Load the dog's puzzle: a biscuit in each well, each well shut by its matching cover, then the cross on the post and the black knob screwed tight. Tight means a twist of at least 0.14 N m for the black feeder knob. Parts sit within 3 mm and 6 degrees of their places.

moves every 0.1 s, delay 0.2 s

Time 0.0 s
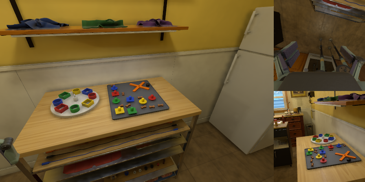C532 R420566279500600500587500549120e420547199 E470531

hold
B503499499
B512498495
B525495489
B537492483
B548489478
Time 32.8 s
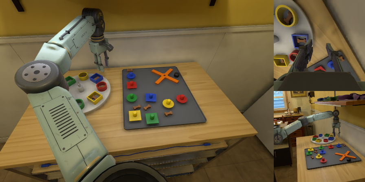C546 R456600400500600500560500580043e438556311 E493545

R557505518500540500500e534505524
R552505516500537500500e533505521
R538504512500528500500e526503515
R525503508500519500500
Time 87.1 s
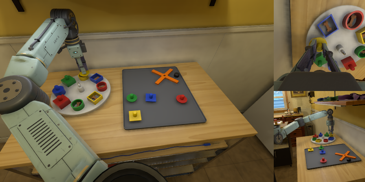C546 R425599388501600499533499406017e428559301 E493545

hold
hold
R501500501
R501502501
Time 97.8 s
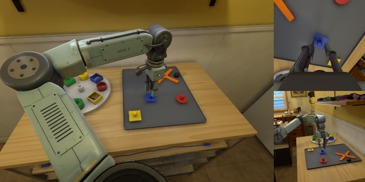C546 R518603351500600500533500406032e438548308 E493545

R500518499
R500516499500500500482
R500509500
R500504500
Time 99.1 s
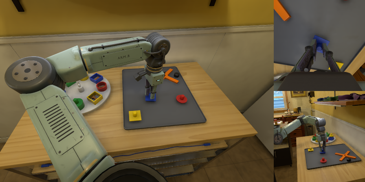C546 R517609351500600500533500406017e437552309 E493545

R452478521500510500500e483501482
R443488525500511500500e481508482
R439497527500512501500e483510484
R438499527500513501500e486510487
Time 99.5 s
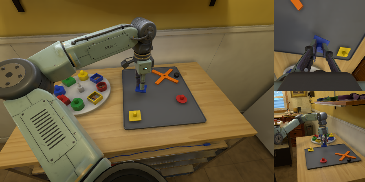C546 R502599358501600500522500403017e433550303 E493545

R438500527500513501500e488511489
R439501527500512501500e491510492
R437501528501513501500e494508496
R439501528501513501500e497507499
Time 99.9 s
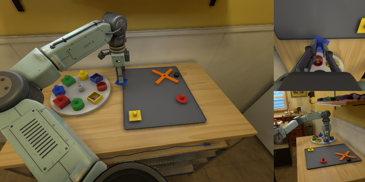C546 R474598371501600499503499400017e426555297 E493545

R442500526501512501500e500504502
R446501524500511501500e503504506
R459503519500509501500e504503507
R475505512501505501500
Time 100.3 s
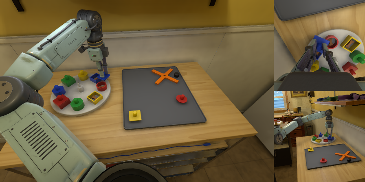C546 R450598382501600499485499401017e425558297 E493545

R489504506501503501500
R497501502
hold
hold
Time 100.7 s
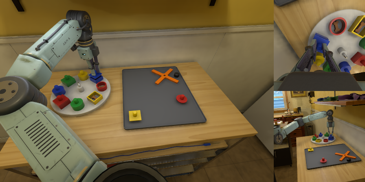C546 R443599385500600500480500402017e426559299 E493545

hold
R500500500
R500501500
R500503500
R500504500
R500505500
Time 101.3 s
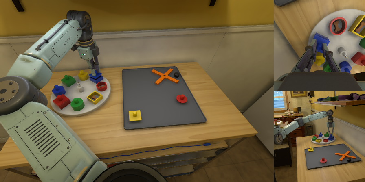C546 R443600385500600500480500402017e426559299 E493545

R500505500
R500505500
R500505500
R500505500
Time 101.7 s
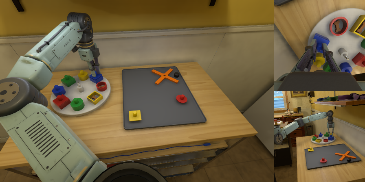C546 R443602385500600500480500402017e425560299 E493545

hold
hold
R501500500500500500515
R501499500
R500493500
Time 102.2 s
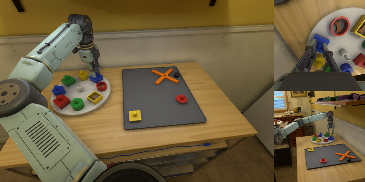C546 R443603385500600500480500402017e425561299 E493545

R500486500
R501482498
R505483495e501489497
R513489486e496491491
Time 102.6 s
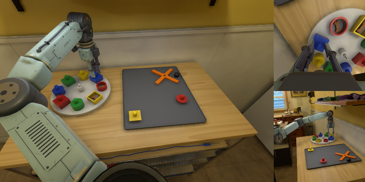C546 R443599385500600500480500402032e426559299 E493545

R523495475e490495483
R534499463e486499478
R541500455e485498474
R546500450e487498476
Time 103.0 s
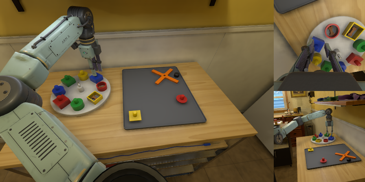C546 R450595378499600500480500402032e423556293 E493545

R545500451e490497480
R546502450e493497484
R546505450e494499487
R547509449e496498490
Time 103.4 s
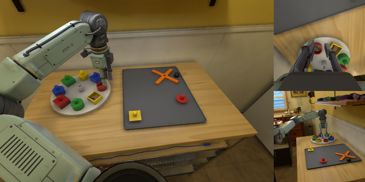C546 R468596358499600501480501402032e418555284 E493545

R546511451e498497494
R544513452e500497498
R540513457e502496502
R531510468
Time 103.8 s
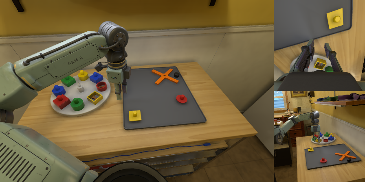C546 R486599337499600501480501402032e417553281 E493545

R520507479
R510504490
hold
hold
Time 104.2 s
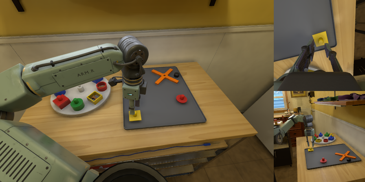C546 R497603325499600500480500402032e418552283 E493545

hold
R500506500
R500513500
R500517500
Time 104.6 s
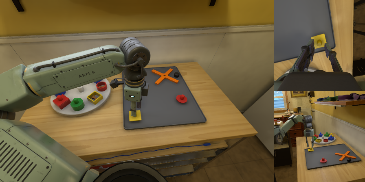C546 R498603325500600500480500402032e418553283 E493545

R500515500500500500482
R500511500
hold
R500501500
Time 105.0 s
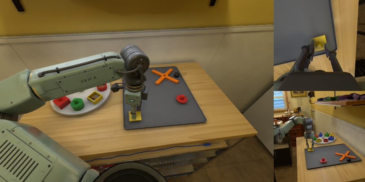C546 R498610324500600500480499402030e418556284 E493545

hold
hold
hold
hold
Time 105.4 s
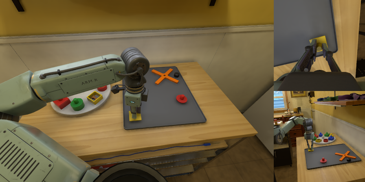C546 R498610324500600500480500402017e418556284 E493545

R498492501
R494482503500502500500e498492493
R482474508500507500500
R469472515500513500500
R454479522500519499500e491501476
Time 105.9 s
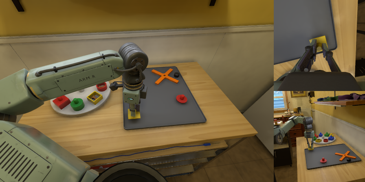C546 R494604326500600500476500403017e417554281 E493545

R445489526500523500500e490502474
R440496527500525500500e493498475
R440499529500525500500e494501481
R441500528501524501500e497496485
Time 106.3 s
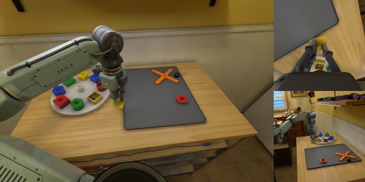C546 R474598336501600499448500415017e413555272 E493545

R447501525501523501500e499495491
R460503518501517501500e500497496
R474505513500511501500
R488504507501505501500
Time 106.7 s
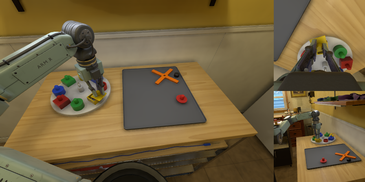C546 R452598346501600499425500434017e412555267 E493545

R497502502501502501500
R500500500
hold
hold
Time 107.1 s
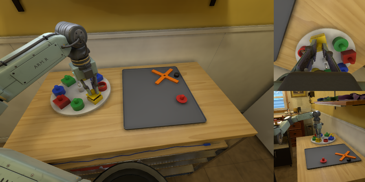C546 R449599348500600500422500438017e412556267 E493545

R500501500
R500503500
R500504500
R501505500
R501505500
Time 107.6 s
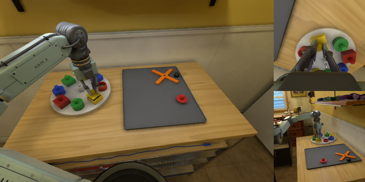C546 R449600348500600500422500438017e412556267 E493545

R500505500
R500505500
R500506500
hold
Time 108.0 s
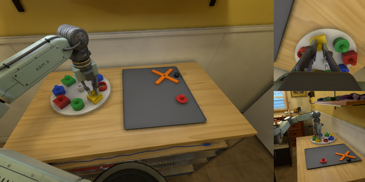C546 R449602348500600500422500438017e411557268 E493545

hold
R500500500500500500515
R500499500
R500493500
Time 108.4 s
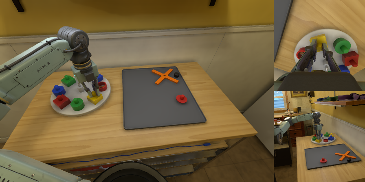C546 R449603348500600500422500438017e411558267 E493545

R500486500
R502482500
R506482500e504488503
R519489500e505490508
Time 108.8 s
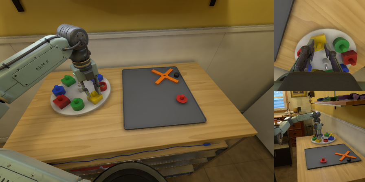C546 R449599348500600500422500438032e412556268 E493545

R534495501e507490514
R549500501e510491522
R560500502e514489530
R565500501e517489534
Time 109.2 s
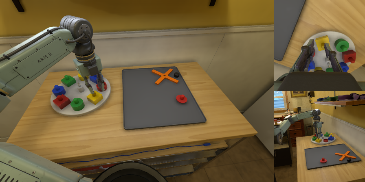C546 R459595348500600500422500438032e415551273 E493545

R567500501e520488536
R566500501e524488538
R566500501e528488539
R566500501e530495542
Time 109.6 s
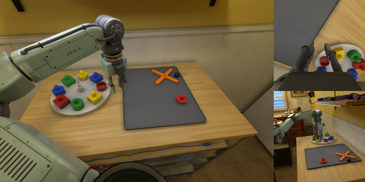C546 R482595348499600500422499438032e420548284 E493545

R566501501e533505546
R565503501e537504544
R566505501e541499540
R566508501e545497537
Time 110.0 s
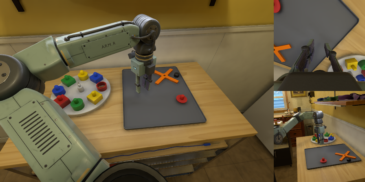C546 R509595348499600500422499438032e433545301 E493545

R565511501e547510539
R563513501e548516537
R558513501e546512529
R542510501e535505518
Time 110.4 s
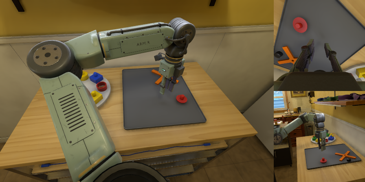C546 R540599348499600500422499438032e457548321 E493545

R526507501e520502509
R512504501
hold
hold
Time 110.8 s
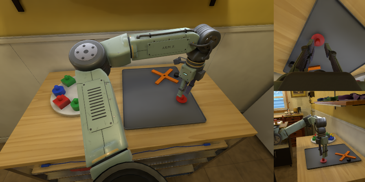C546 R555603348499600500422499438032e468549327 E493545

hold
hold
hold
hold
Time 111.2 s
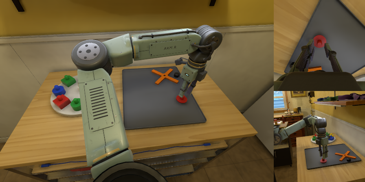C546 R556603348500600500422500438032e468549327 E493545

R500507500
R500515500
R500518500
R500515500500500500482
R500509500
